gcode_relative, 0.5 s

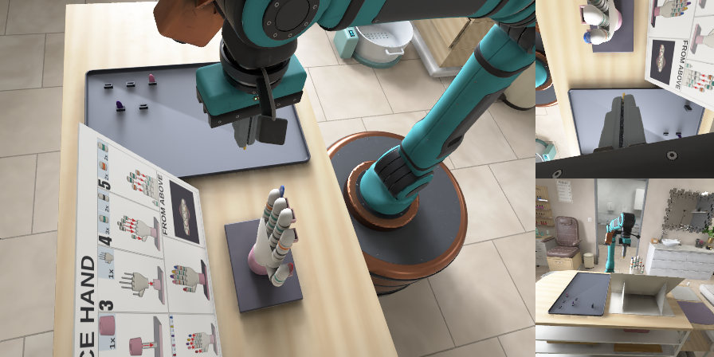R 633 121 295, 0 -1 -100, 98 17 0, 1. Camera 723 382 692, -23 -42 -88, -96 26 12

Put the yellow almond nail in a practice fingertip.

G91 G1 X-32.3 Y73.1 Z4.9 A0.0 B0.2 C-8.4 S0.2
